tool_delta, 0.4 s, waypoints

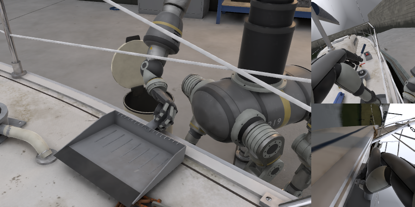R 9 501 681, -37 58 -72, 86 -9 -51, 0, tips 15 32 103, 18 40 104, 4 44 103, -10 50 101, -27 42 92. L 75 45 561, -18 84 51, 91 35 -24, 81, tips 13 10 103, 18 -89 104, 3 -89 105, -11 -90 102, -24 -88 86. Camera 527, 0 52 85, 100 0 0

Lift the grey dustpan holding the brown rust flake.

R501499501501499499500t499500500i500500500m500500499r500501500l499501500 L500500500
